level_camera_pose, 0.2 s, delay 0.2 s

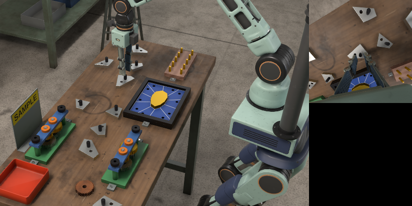R -80 1060 1571, 0 100 0, 51 0 86, 26. Base. Camera 1126, 2 62 79, 100 -3 0
R480765643500600500551500586026 B500500500

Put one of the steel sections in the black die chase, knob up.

R480772643500600500551500586026
